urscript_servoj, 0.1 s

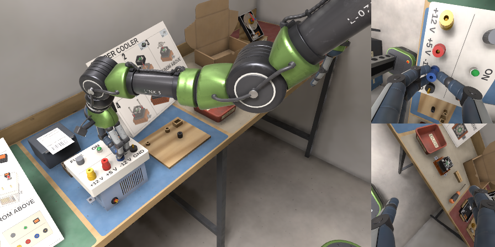R joints -14 -3 116 20 -113 31, 491 -79 217, 57 14 -81, 80 -30 51, 126, tips 0 -75 146, 12 74 147, -12 74 147. L joints 36 36 52 9 -63 159, 581 575 146, -22 -7 -97, 93 29 -23, 10, tips 0 15 146, 12 -13 147, -12 -12 148. Torso joints 826. Base. Camera -30 727 703, 66 -41 -63, -57 -82 -7
servoj([-0.2517, -0.0466, 2.0333, 0.3478, -1.9637, 0.5473]) # right
rq_move(0) # right
set_thumb([0.000, -0.075, 0.146]) # right
set_index([0.012, 0.074, 0.147]) # right
set_middle([-0.012, 0.074, 0.147]) # right
servoj([0.6248, 0.6321, 0.9129, 0.1594, -1.0971, 2.7810]) # left
rq_move(234) # left
set_thumb([0.000, 0.015, 0.146]) # left
set_index([0.012, -0.013, 0.147]) # left
set_middle([-0.012, -0.012, 0.148]) # left
set_torso([0.826])
set_base([0.000, 0.000, 0.0000])

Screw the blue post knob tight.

servoj([0.6361, 0.6468, 0.8864, 0.3523, -1.2092, 2.2763]) # left
rq_move(255) # left
set_thumb([0.000, 0.005, 0.141]) # left
set_index([0.012, -0.006, 0.143]) # left
set_middle([-0.012, -0.005, 0.144]) # left
set_base([0.000, 0.000, -0.0001])
